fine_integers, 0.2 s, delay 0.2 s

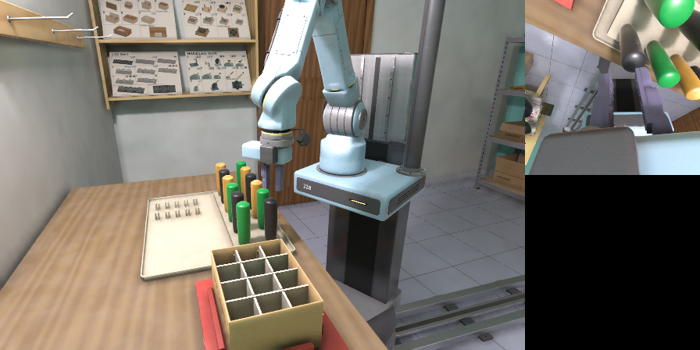R 498 97 170, 0 0 -100, 20 -98 0, 22. Camera 996 536 427, -68 -66 -33, -69 72 -2
49753,9652,16971,-31254,-3115,20,2201

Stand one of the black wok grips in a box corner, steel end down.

48317,8932,15411,-31141,-4064,-26,2142
